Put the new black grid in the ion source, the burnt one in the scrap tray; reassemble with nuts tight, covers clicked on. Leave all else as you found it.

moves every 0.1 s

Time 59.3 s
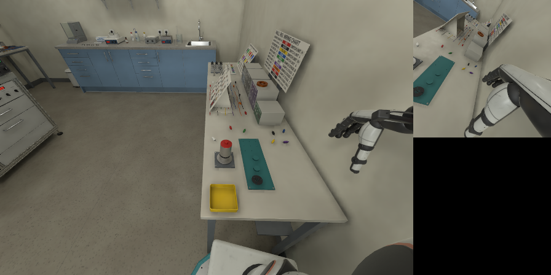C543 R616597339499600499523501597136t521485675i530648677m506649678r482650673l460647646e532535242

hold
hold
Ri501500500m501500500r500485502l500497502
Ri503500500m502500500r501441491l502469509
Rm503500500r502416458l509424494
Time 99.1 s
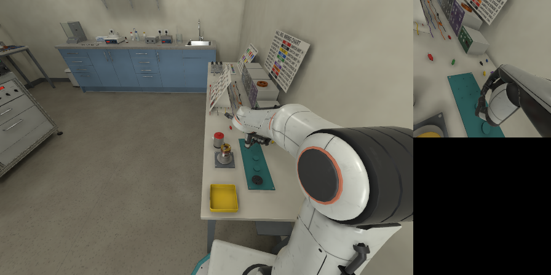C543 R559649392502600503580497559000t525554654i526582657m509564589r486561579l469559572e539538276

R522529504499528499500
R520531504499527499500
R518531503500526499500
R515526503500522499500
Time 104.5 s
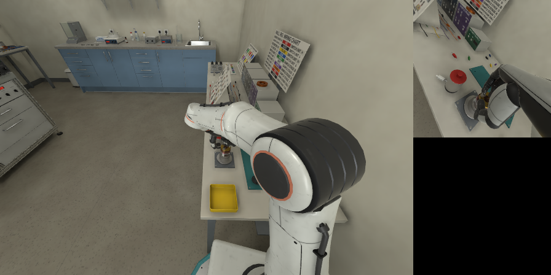C543 R517645389504600502588496547009t524547655i524591658m509562606r486557594l470555585e527541281

R489499500i501490496
R489500500i502488496
R493500503i502486494
R511499510i501491496
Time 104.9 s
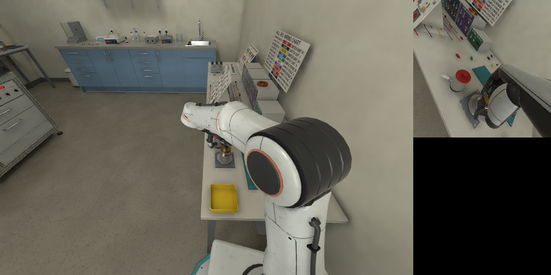C543 R513645391504600502588496548004t524547655i526582655m509562606r486557594l470555585e525542283

R528499514i500501500
R524500504i499505502
R510498493i499506503
R502498489
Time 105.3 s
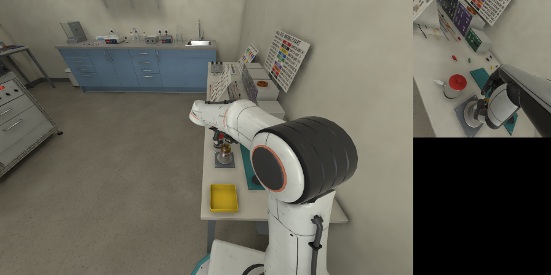C543 R521645393504600502588496548005t525547655i526584656m509562606r486557594l470555585e528541283

R502499489
R504499490t498501500
R506499491
R505499492t498502499
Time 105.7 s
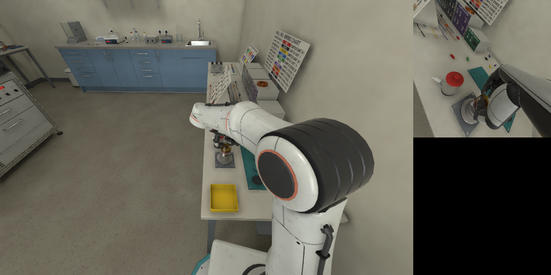C543 R522645389504600502588495547007t524546655i525586657m509562606r486557594l470555585e529540280

R502499491
R492499492
R483499495
R485498501t501500500
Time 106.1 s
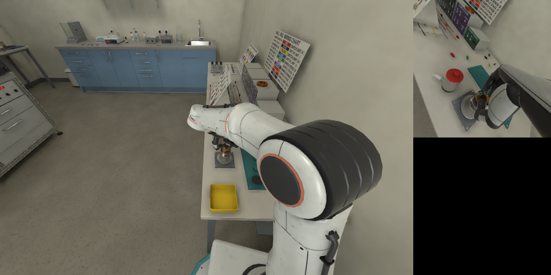C543 R519645387504600502588495547007t524547654i525588658m509562606r486557594l470555585e528540278

R491499506
R490500507
R488500505i501492497
R488499504i502490496
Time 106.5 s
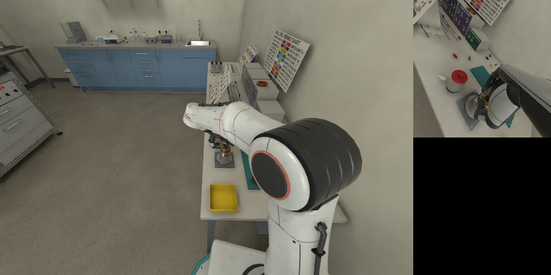C543 R515645389504600502588495547009t524547654i524594660m509562606r486557594l470555585e526541281

R492500505i502487494
R510499510i502488495
R528499514i500499499
R524499504i499503502
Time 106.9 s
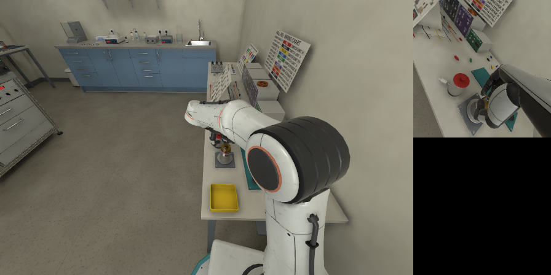C543 R519645394504600502588496547003t525547654i526581654m509562606r486557594l470555585e527542284

R511499492i499504502
R503498486
R504499486t498500500
R506500487
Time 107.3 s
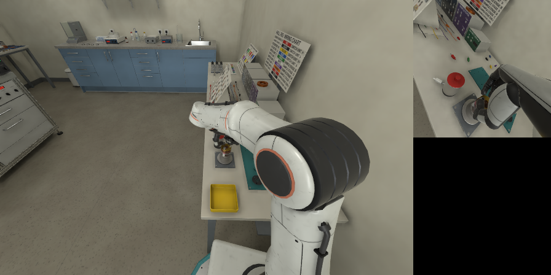C543 R522645390504600502588496548006t526546655i525585656m509562606r486557594l470555585e529540280

R505499489
R494499491t499501500
R483499494
R484499500t501500500i500501500
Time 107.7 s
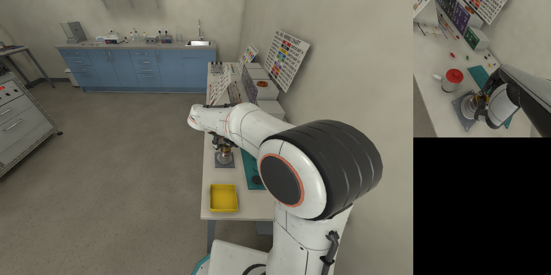C543 R519645387504600502588495547007t524547655i525588657m509562606r486557594l470555585e528540278

R491499506t501500500
R490500507i501495499
R488499505i501492498
R488499504i501490497
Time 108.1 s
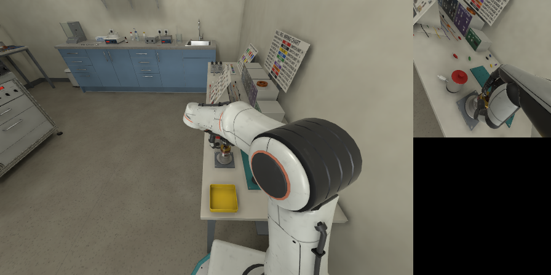C543 R515645389504600502588495547010t525547655i524594660m509562606r486557594l470555585e526541281

R492500505i502488495
R510500509i502490495
R528499513i500499500
R524499505i499503501
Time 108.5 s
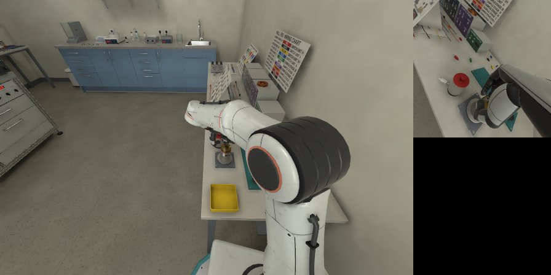C543 R519645394504600502588496547004t525547655i526582655m509562606r486557594l470555585e527542284

R510499493i499504502
R503498486
R504498486
R506499487t497501499
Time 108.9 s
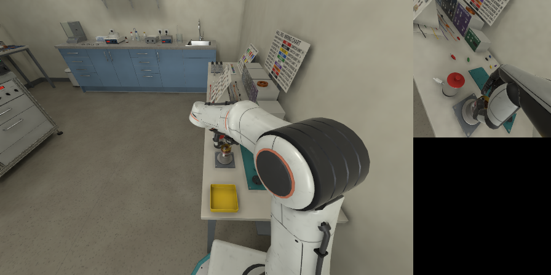C543 R522645390504600502588496548007t526546655i525586657m509562606r486557594l470555585e529540280

R504499489
R494499491t498502499
R484499494t500501500
R485499500
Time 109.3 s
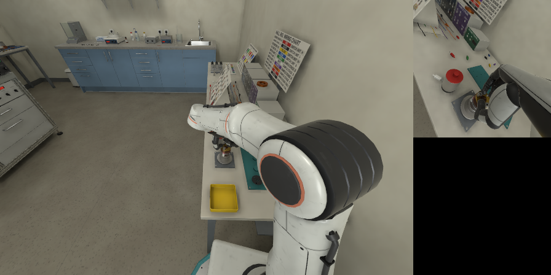C543 R519645387504600502588495547006t524548654i525588657m509562606r486557594l470555585e528540278

R490499506t501500500
R490500507i501494498
R488500505i501492497
R488499504i501490496
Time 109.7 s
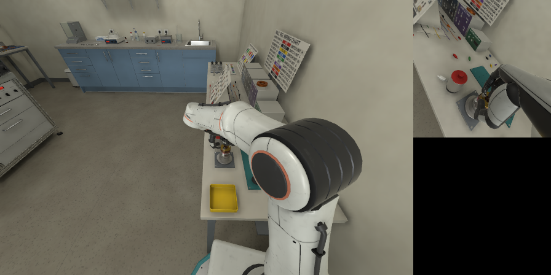C543 R516645389504600502588495547009t524548654i524594659m509562606r486557594l470555585e526541281

R492500504i502488495
R510499509i502490496
R528499514i500499500
R525499505i499503501
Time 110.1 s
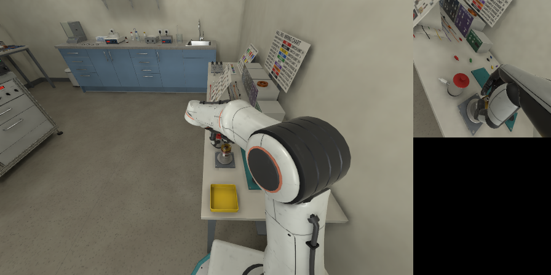C543 R519645394504600502588496547003t525548654i526582655m509562606r486557594l470555585e527542284

R510499492i499504502
R503498487
R504499486
R506500487t497500500
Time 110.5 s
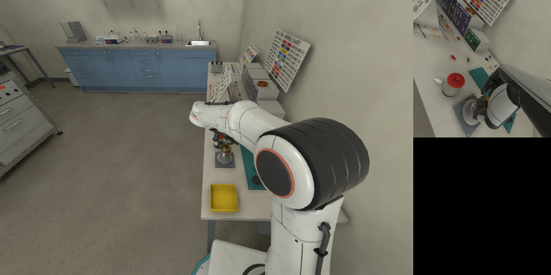C543 R522645390504600502588496548006t526546655i525585657m509562606r486557594l470555585e529540280

R505499489t497501500
R494499491
R483499493t500501500
R485499500t501500500
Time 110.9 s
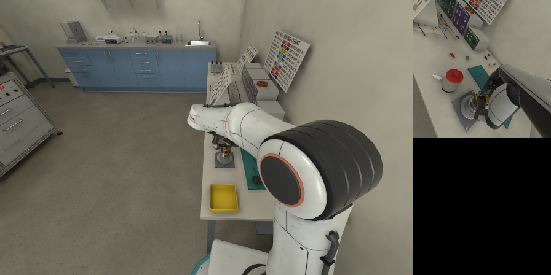C543 R519645387504600502588495547007t523547655i525588658m509562606r486557594l470555585e528540278

R491499506
R490500507i501494498
R487500505i501493497
R487500504i501490496
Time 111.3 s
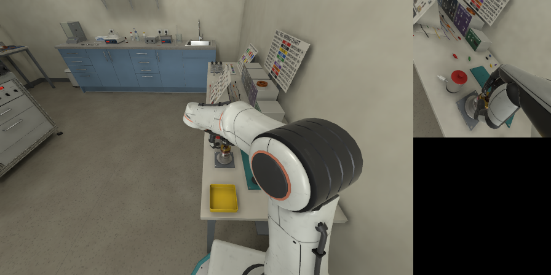C543 R515644389504600502588495547010t524547655i524594660m509562606r486557594l470555585e526541281

R490500503i502488495
R494499501i502489496
Ri500498500
Ri499502501
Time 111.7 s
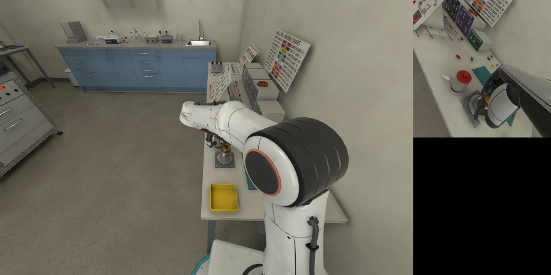C543 R513645391504600502588495547004t524547655i526582655m509562606r486557594l470555585e525542283

Ri499504502
hold
hold
R502499499i500501500
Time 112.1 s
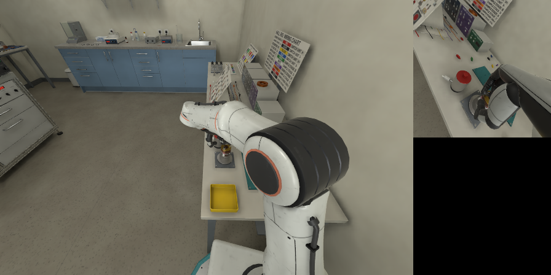C543 R513645391504600502588496547005t525547655i525585657m509562606r486557594l470555585e525542283

hold
hold
hold
R517499508
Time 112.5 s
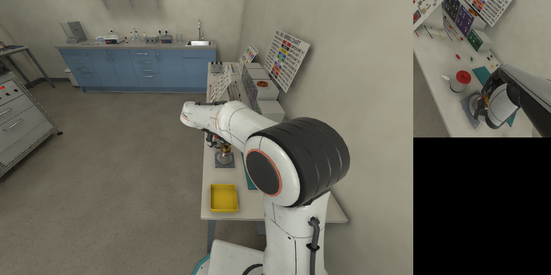C543 R513645391504600502588496547006t524547655i525586657m509562606r486557594l470555585e525542282

R530499514
R525499505
R510499491
R503498486
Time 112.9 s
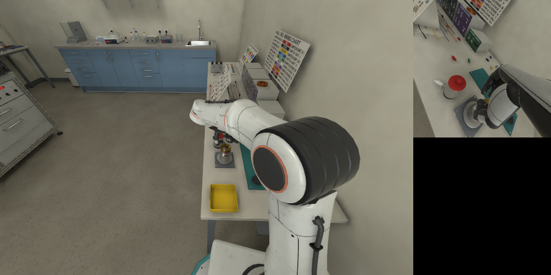C543 R521645393503600502588496548006t526547655i525586657m509562606r486557594l470555585e528541282

R504499486
R506499487t496501499
R505499488
R494499491t498503499
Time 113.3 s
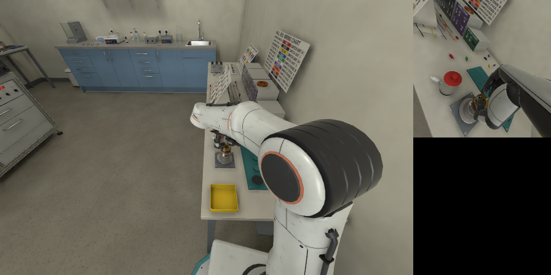C543 R523645388504600502588496547006t524546655i525586657m509562606r486557594l470555585e529539278

R483499494
R484499500t501500500
R491499506
R491500507i501495498
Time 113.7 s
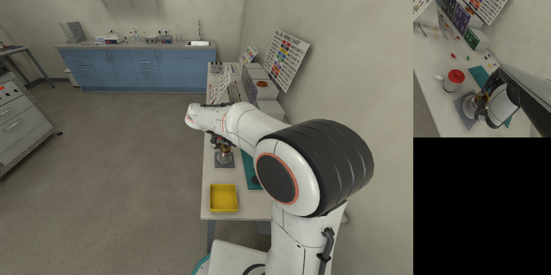C543 R518644388504600502588495547008t524548654i524591658m509562606r486557594l470555585e527540280

R488500505i501493497
R488499504i501491497
R492500504i502489496
R510499509i501490496
